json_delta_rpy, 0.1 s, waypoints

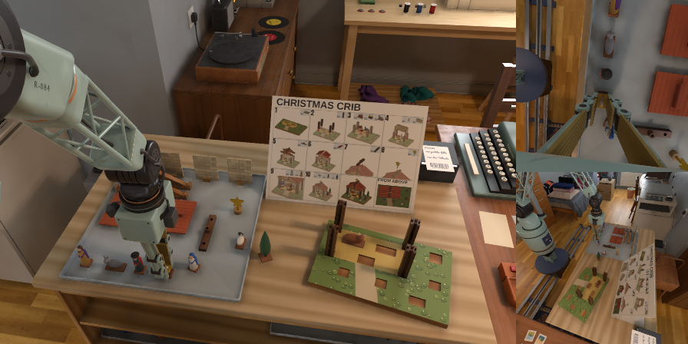R 740 59 39, 0 1 -100, 100 -1 0, 20. Base. Camera 185 -286 888, 73 13 -67, 16 -99 -2

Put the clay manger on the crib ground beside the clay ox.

{"arm": {"position": {"x": 0.0, "y": 0.0, "z": 8.0}, "rotation": {"roll": -0.4, "pitch": 0.0, "yaw": 0.5}, "grip": 0.00}, "base": {"forward": 0.0, "left": 0.4, "turn_left": 0.0}}
